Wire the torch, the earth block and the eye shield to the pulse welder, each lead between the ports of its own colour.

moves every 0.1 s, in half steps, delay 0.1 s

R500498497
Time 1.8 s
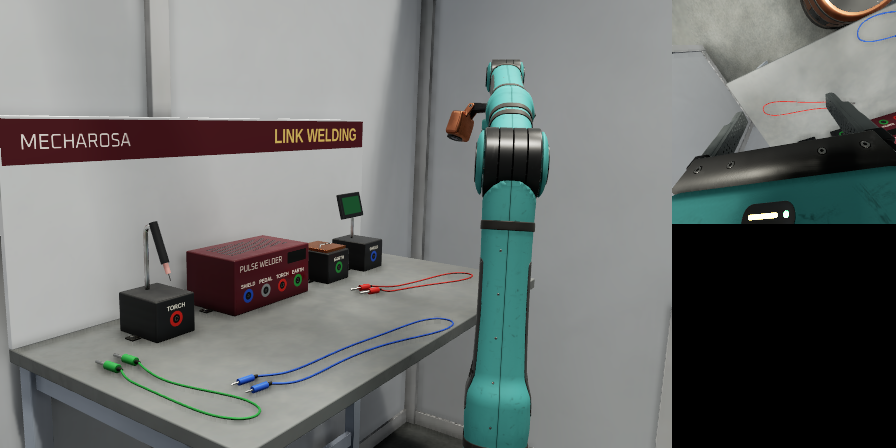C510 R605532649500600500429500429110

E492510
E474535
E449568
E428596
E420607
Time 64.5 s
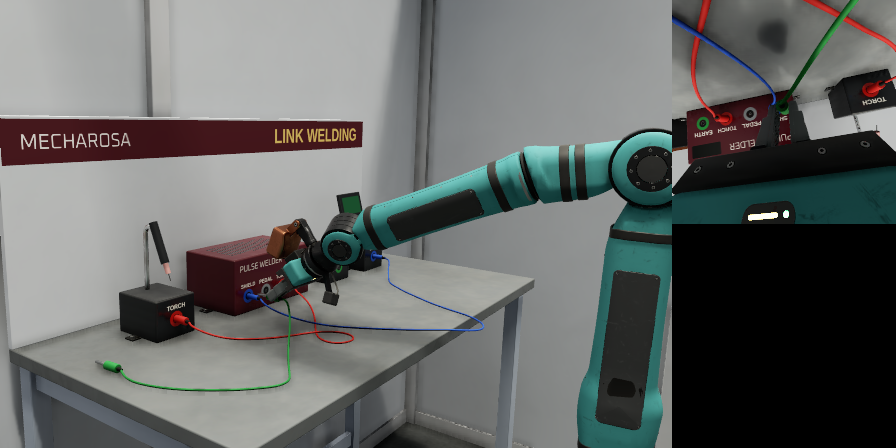C510 R472596582435564542446500416015

R583500608
R583498608
R582498609500502500500
R580498608
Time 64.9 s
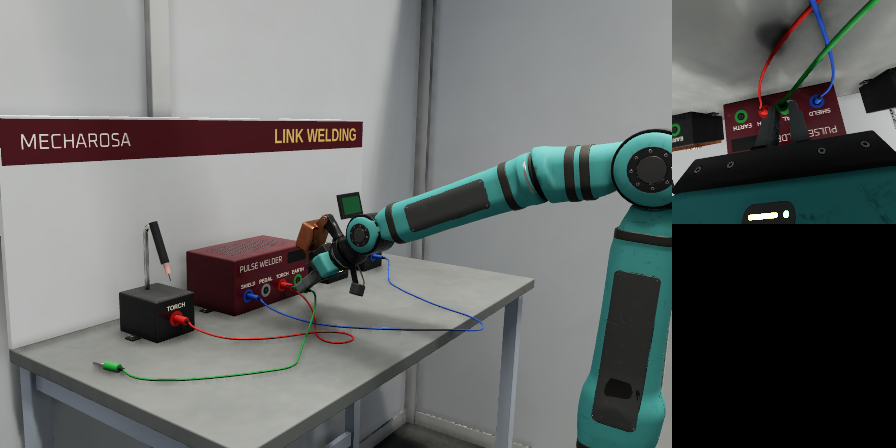C510 R486596601436564543444500417015

R560506604500502500500
R527514597502502499500
R493524582
R470526559502502499500
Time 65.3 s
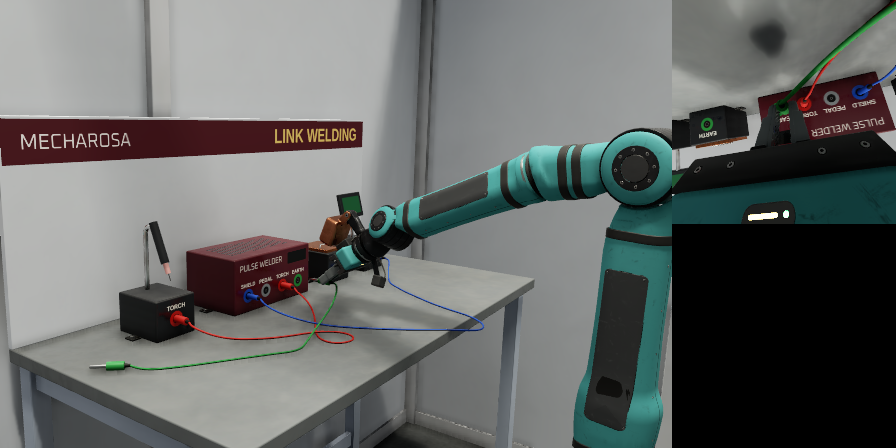C510 R497597620436564543444499417015

R468520534
hold
hold
hold
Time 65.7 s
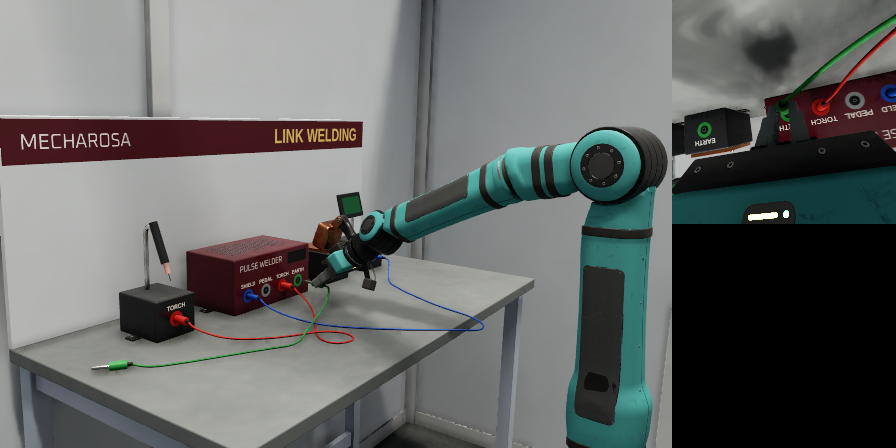C510 R492602628437564544443500418015

hold
R499498498
R494498502
R487498509
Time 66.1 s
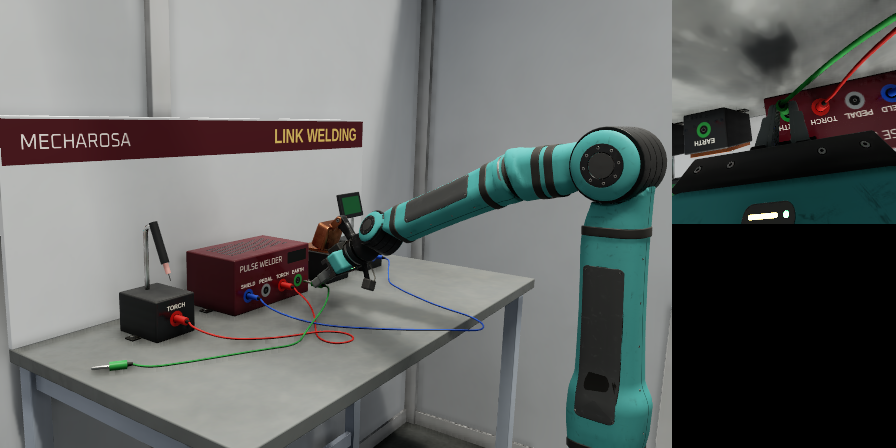C510 R492602628437564544443500418015

R484498511
R485498510
R490496507
R492496506
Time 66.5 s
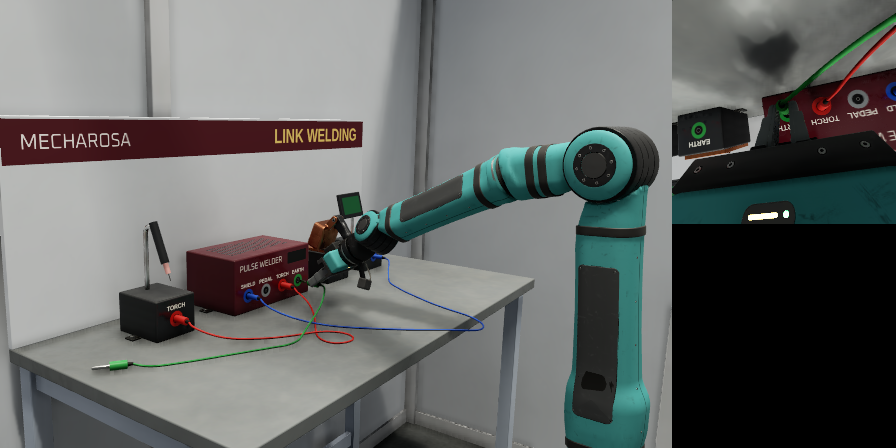C510 R490602630437564544443500418015

R489496508
R485498510
R482498513
R484498511501500502500
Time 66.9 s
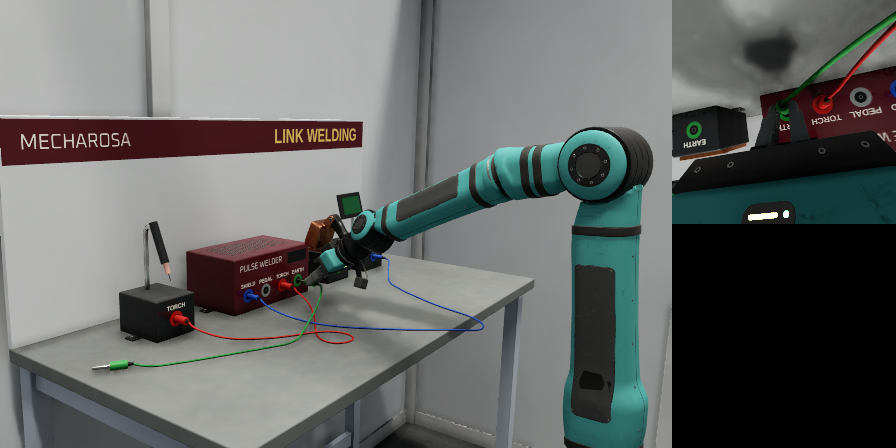C510 R487601632437564544443500418015

R485498510
R484498511
R484498511
R484498511501500502500
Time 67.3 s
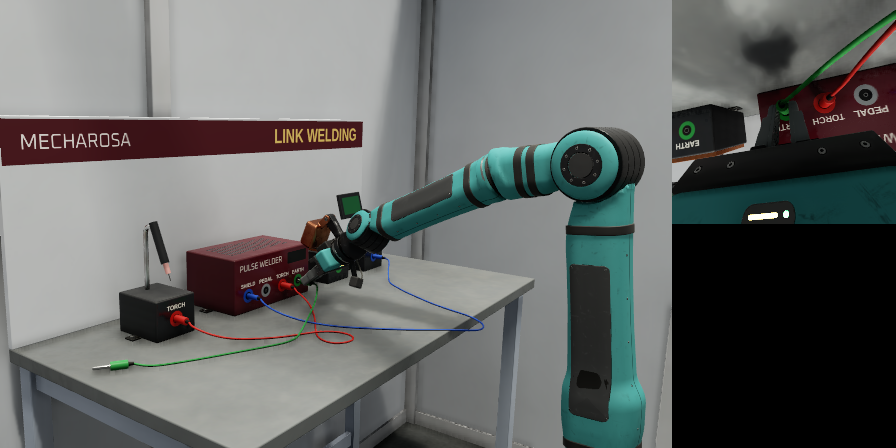C510 R485602633437564544443500418014

R480500514
R479500515
R482500512502500503500
R485500510
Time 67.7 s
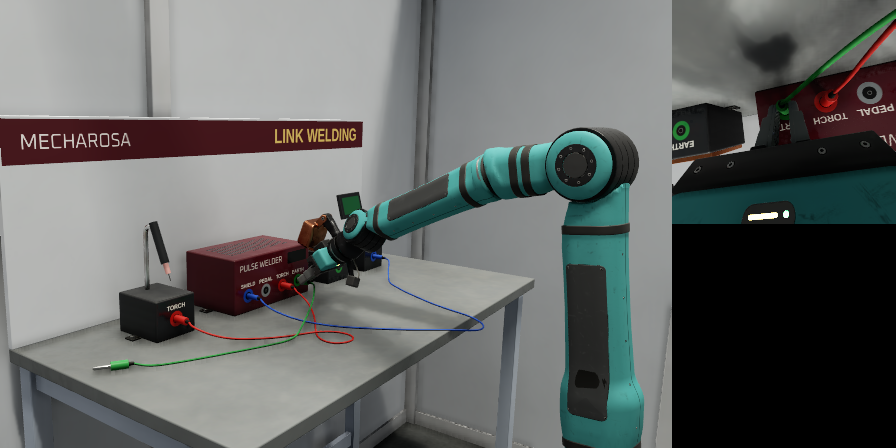C510 R483602635437564544443500418014

hold
R487500509
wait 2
R495498503501500502500
R502496499
R503496498
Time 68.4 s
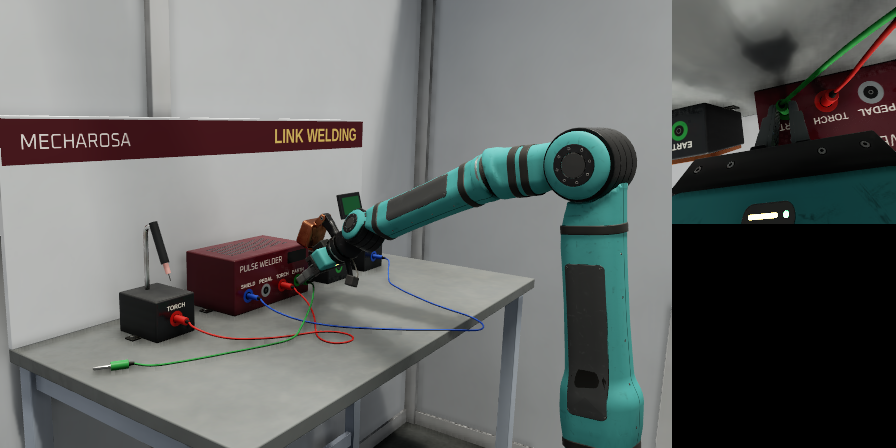C510 R483602635437564544443500418014

R503496498
R503496498500500500500
hold
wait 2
R503496498500502500516
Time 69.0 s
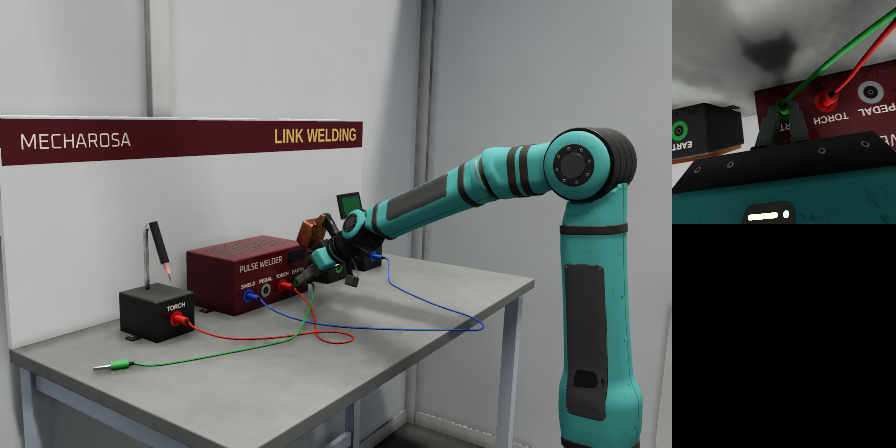C510 R483602635437564544443500418014

hold
hold
R502498499
R502496499
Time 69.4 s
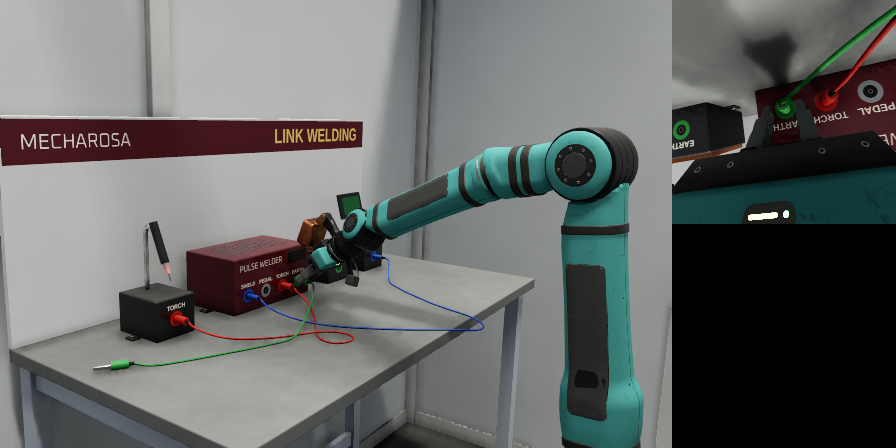C510 R483601635437564544443500418030

R511484492
R522470480
R526454457501498502500
R516450435
R484462414
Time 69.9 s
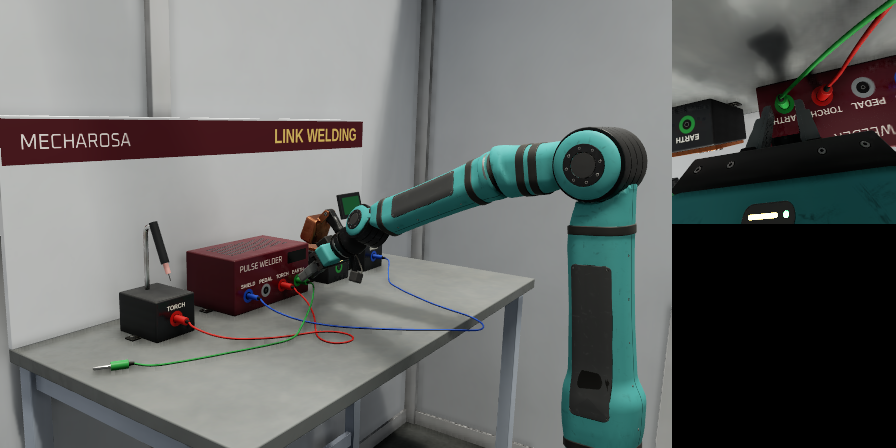C510 R486598632437564544443500418030

R452482399
R430498391
R425502387
R423500385
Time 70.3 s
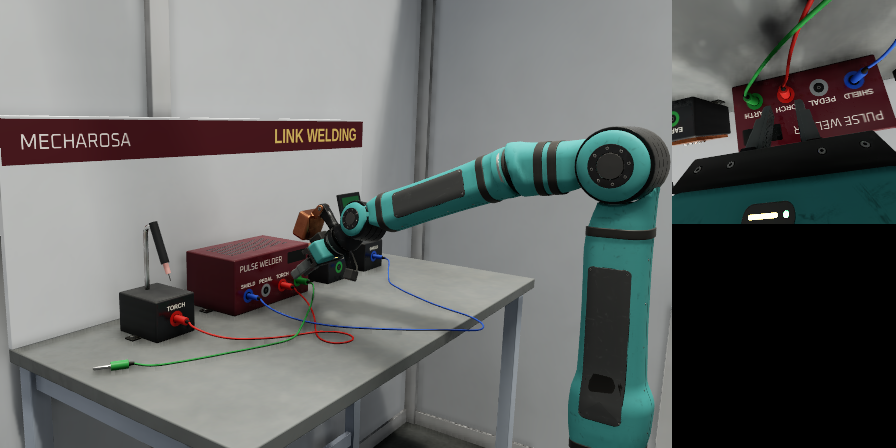C510 R480593616437563544443500418030

R423500385
R422500386
R422500386
R424500387
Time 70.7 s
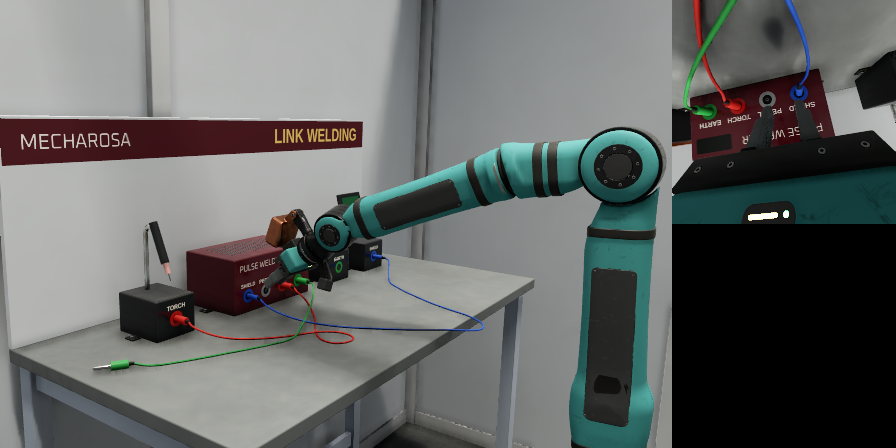C510 R466594596437563544443501418030

R424500387
R424502387
R423502388
R423502388
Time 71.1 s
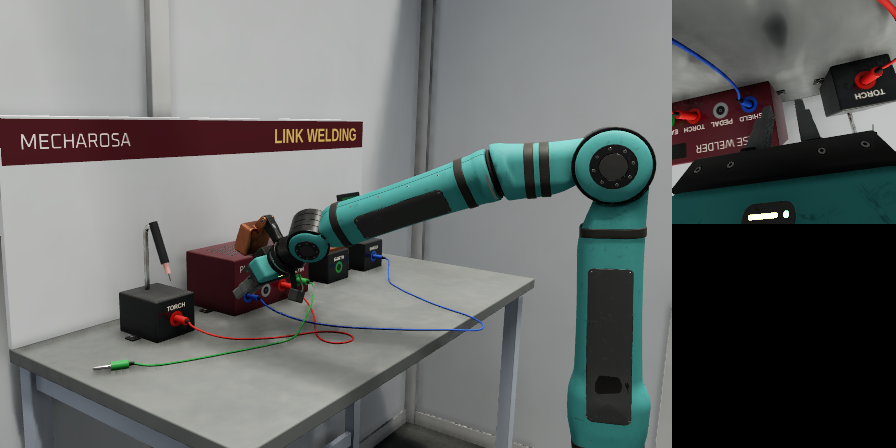C510 R452594576437563544443501418030

R425500389
R424500387
R424500387499498503500
R424500387
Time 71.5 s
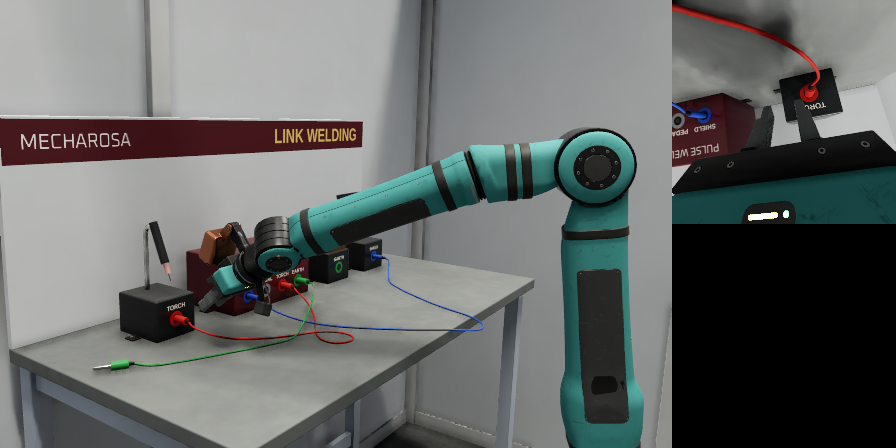C510 R439595557437563544443500418030

R426500389
R424500390
R424502389
R426510388500498500500
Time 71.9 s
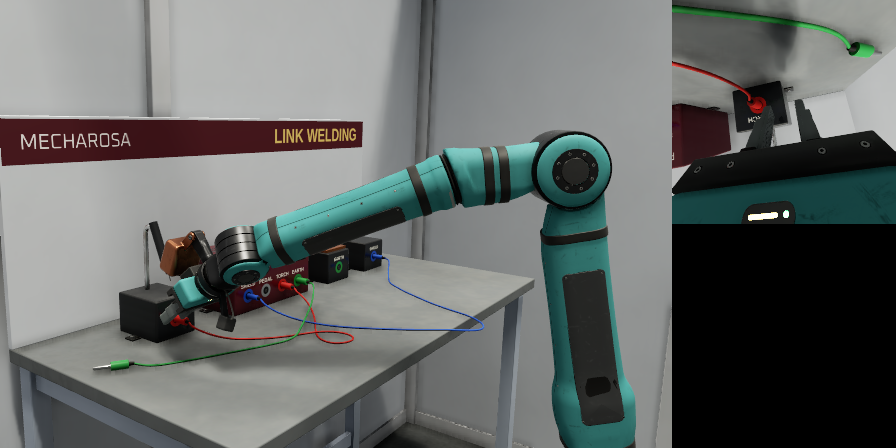C510 R425595537436563544444500417030

R430518391
R441526402
R452528422
R473518453
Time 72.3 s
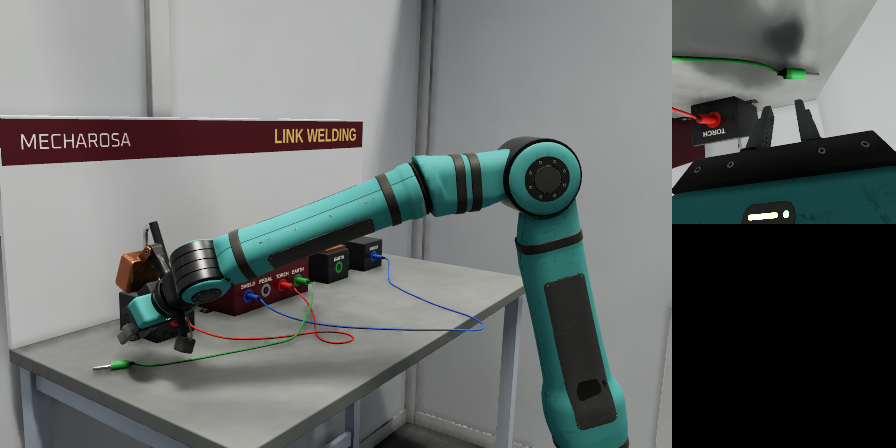C510 R412599518436563544444500417030

R490506478
hold
hold
hold
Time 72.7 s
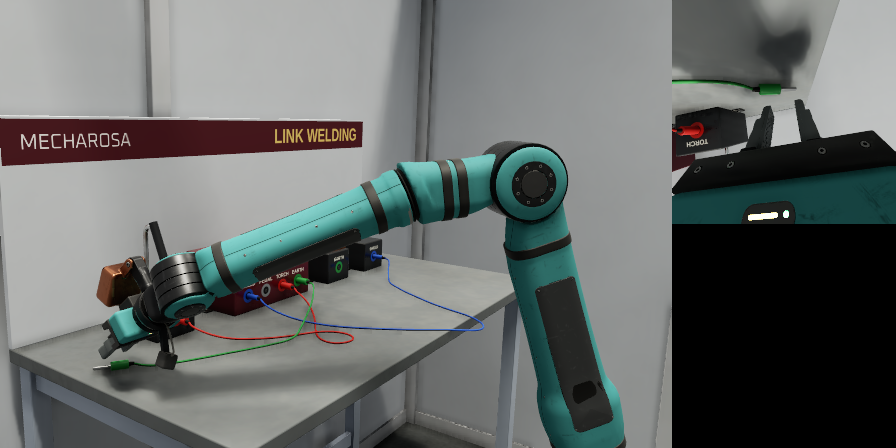C510 R408601511436563544444500417030

R501498502500490500500
R502498503500478500500
R504496507500466500500
R505496509500460500500
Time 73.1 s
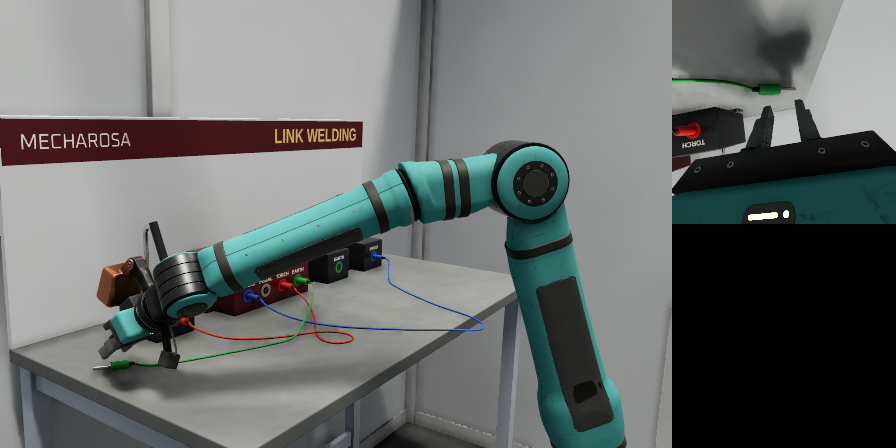C510 R408602511434563540449500414030

R506498508500454500500
R506498508498454501500
R507496508498458501500
R506496507498464501500
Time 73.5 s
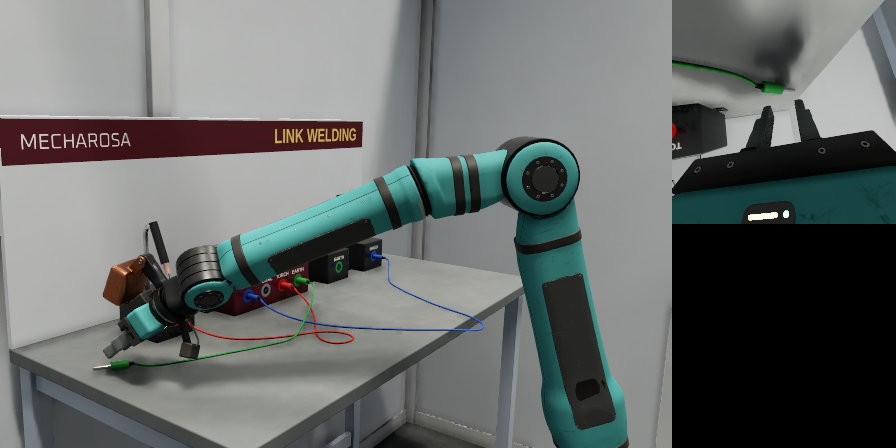C510 R409602513426563522472500404030

R505496505500468500500
R507496503500468502500
R507496505500470502500
R506496506500470500500
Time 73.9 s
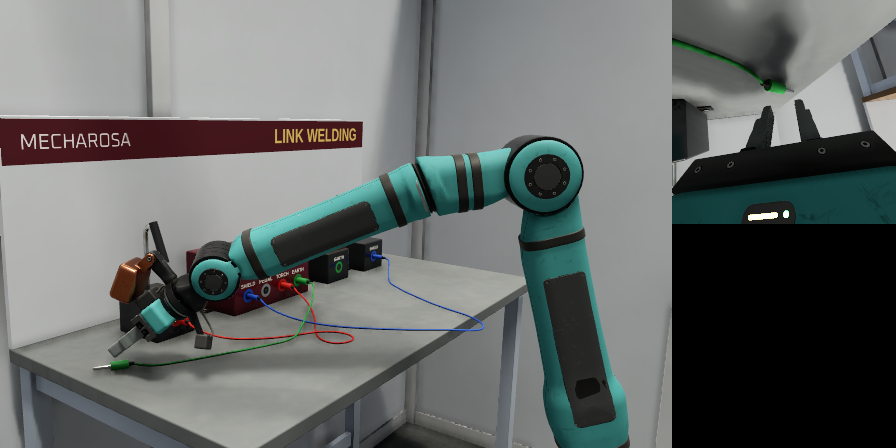C510 R409602514423563506493500400030

R506496504500466500500
R508496504500462500500
R510496505500460502500
R509494505500458502500
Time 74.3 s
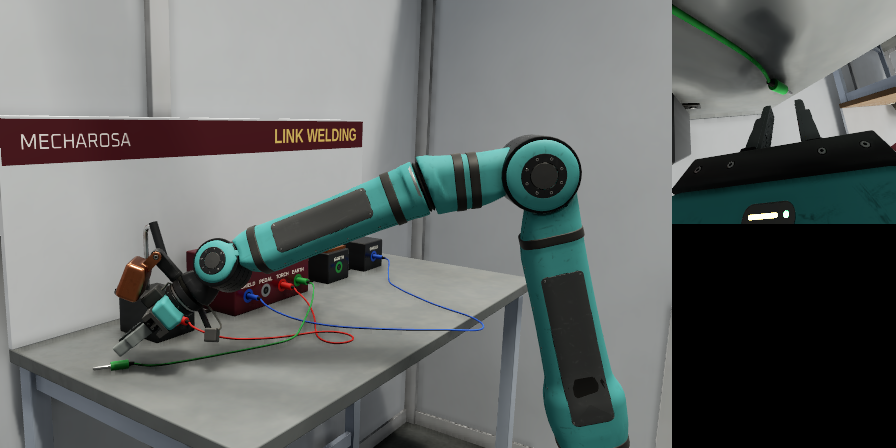C510 R410602515423563490512500401030

R509494506500458502500
R509494504500460500500
R507496504500470500500
hold
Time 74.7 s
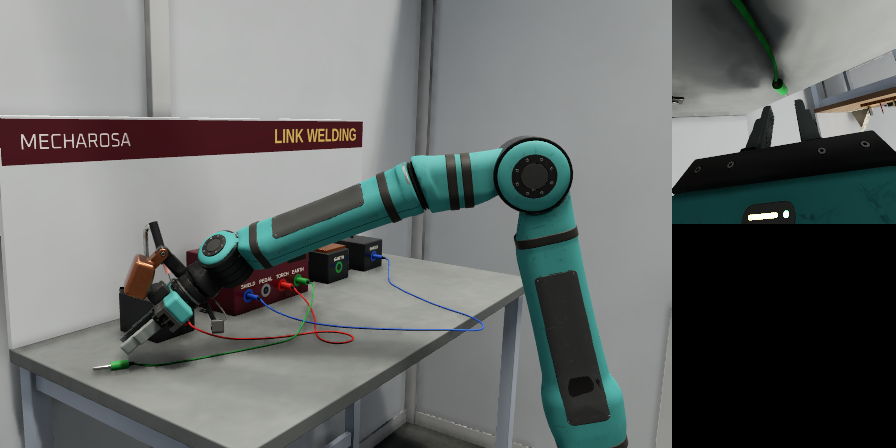C510 R411601516427563472536500407030

R504498502
hold
hold
R495514496500500500495
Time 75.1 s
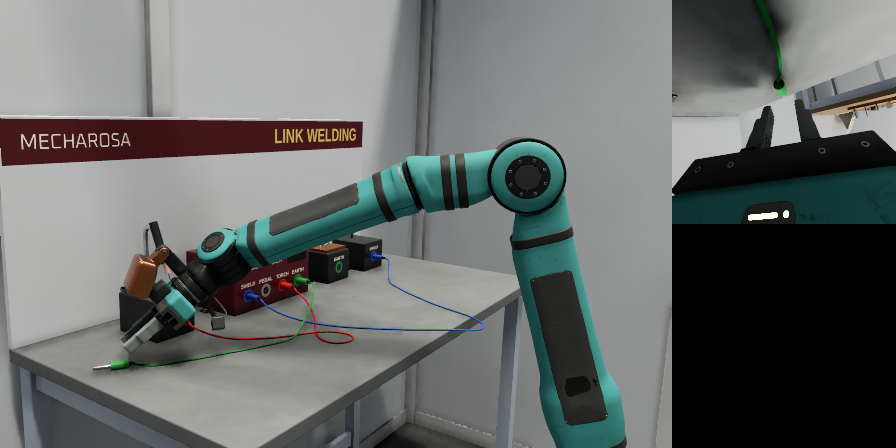C510 R412601517430563467543500410030

R488530492
R486540491
R489536495
R496522498
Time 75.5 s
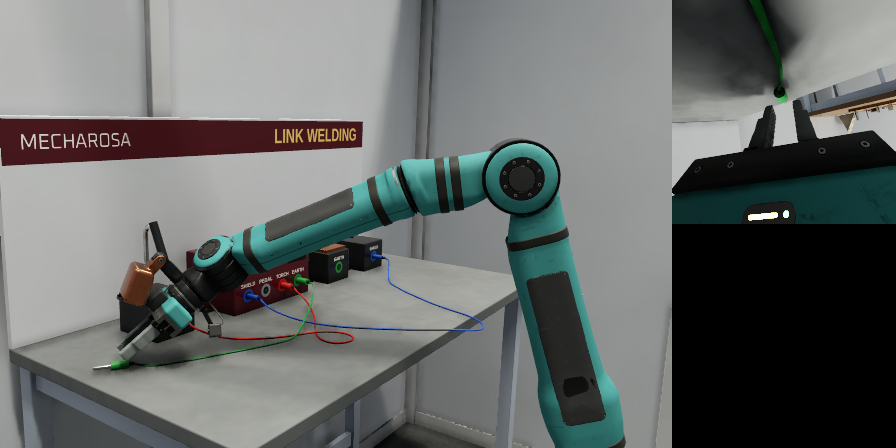C510 R410606516430563467543500410025

R500512500
R503502499
hold
R503498499
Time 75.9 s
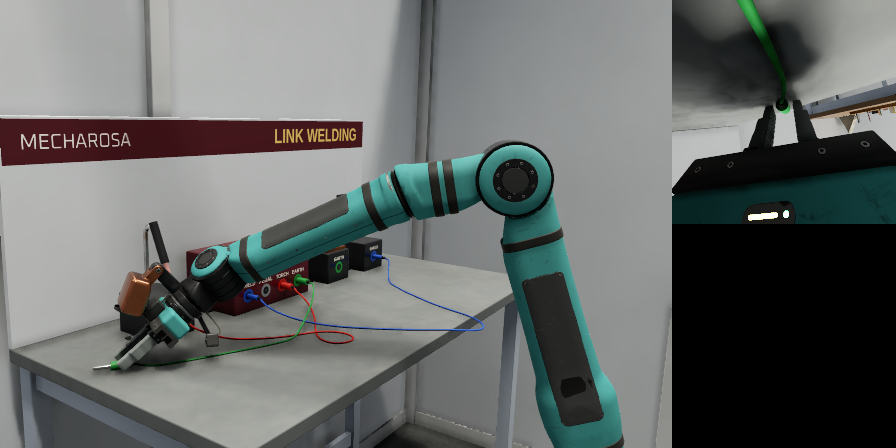C510 R409609515430563467543500410025

R503498499500500500474
hold
R502496501
hold
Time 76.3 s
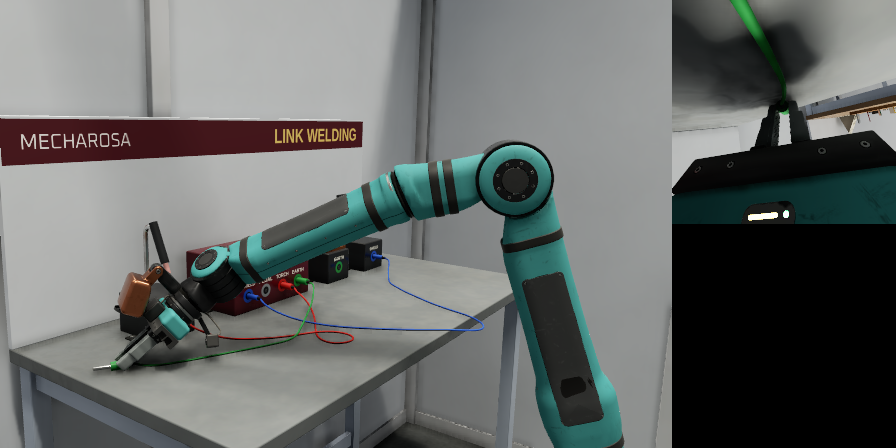C510 R409610515430563467543500410015

R502488501
R503476499
R503456499
R503440499
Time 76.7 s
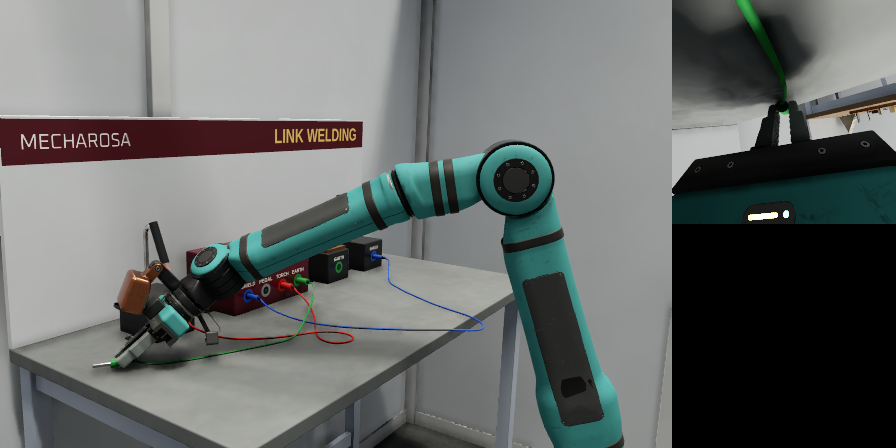C510 R409608515430563467543500410015

R502442501
R502462501
hold
hold
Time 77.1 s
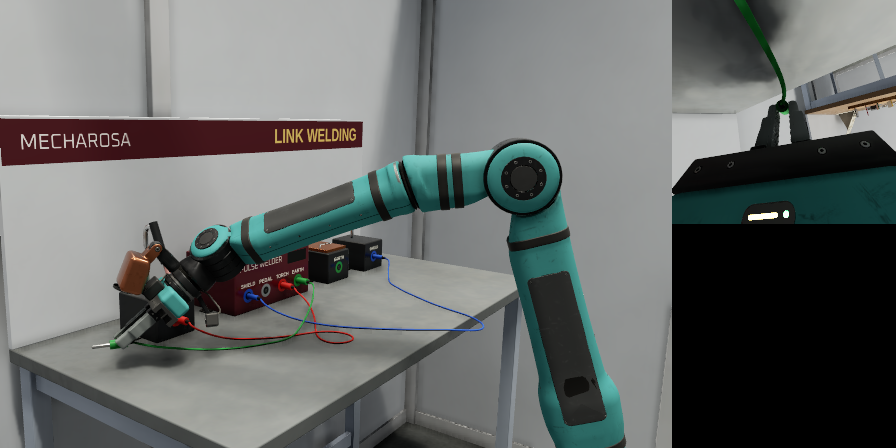C510 R409600515430563467543500410015

hold
R530486512
R558476528
R585470554499504502500
R595474574500510500500
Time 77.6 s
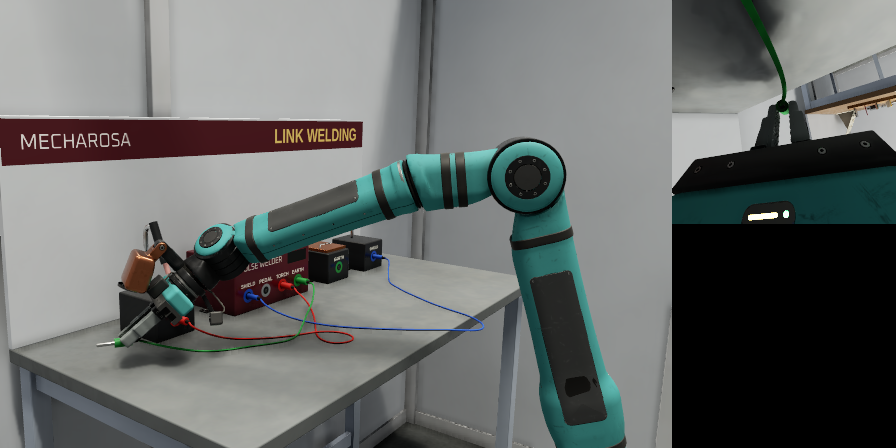C510 R413598517430563467543500410015

R595486593500516500500
R592492603501520498500
R588498611500522500500
R586498610501524498500
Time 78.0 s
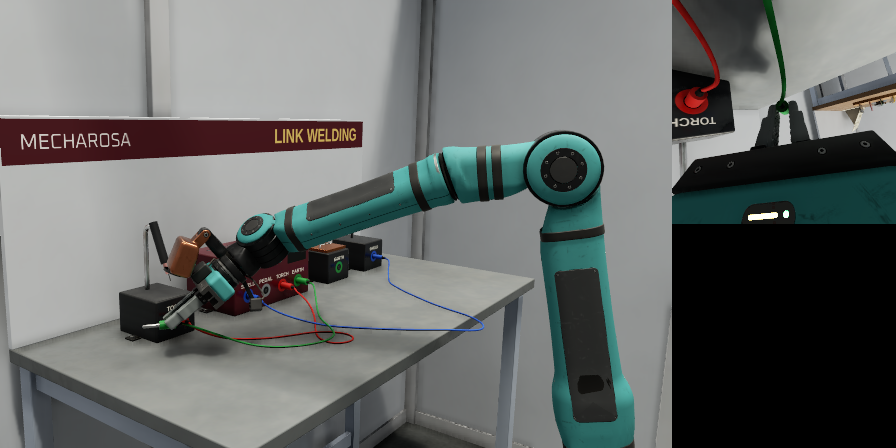C510 R429595532427562472536500407015

R588500613500524500500
R587498611501524498500
R588498613502524501500
R587498613502524499500
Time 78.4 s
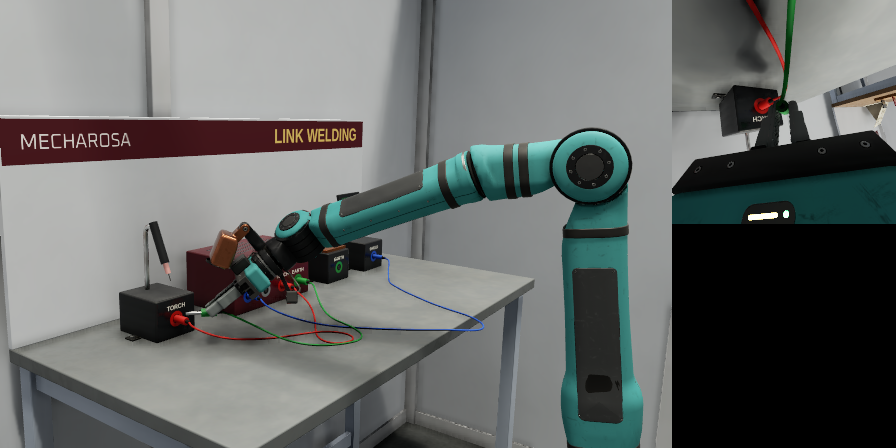C510 R444596551424562482523499403015

R588500613502524500500
R587500613500524498500
R587500612500524500500
R586500612502524498500
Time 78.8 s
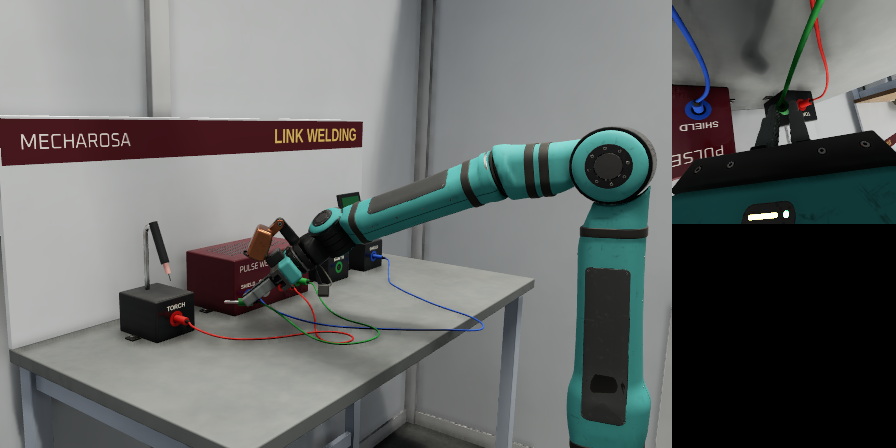C510 R459596571422562493509499400015

R588498613502524500500
R588498612502524498500
R588500613500524500500
R588500612500524498500
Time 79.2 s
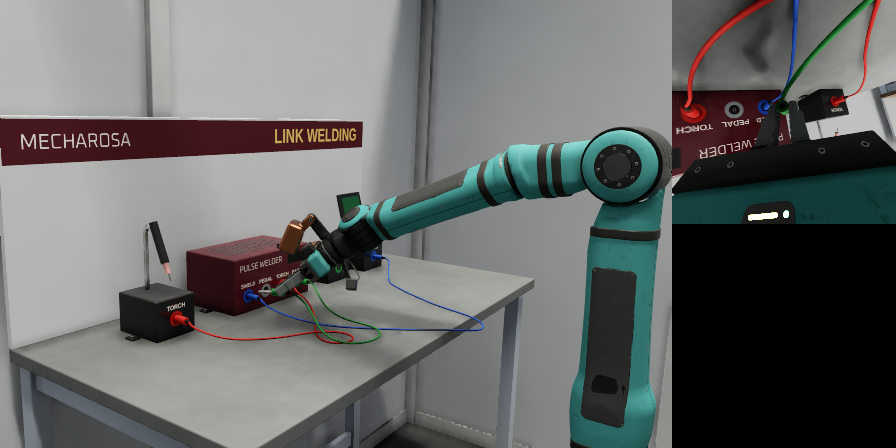C510 R474596590422563504495499400014

R588500613502524500500
R588498612502524500500
R589498614502524500500
R587498613500524498500
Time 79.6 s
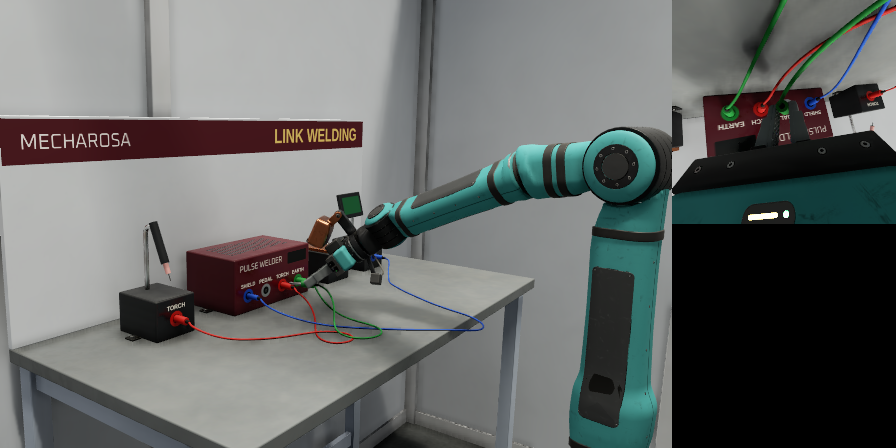C510 R489596610423563515481499402014

R588498613501524498500
R588500611502524499500
R588500611502526499500
R589500611500526500500
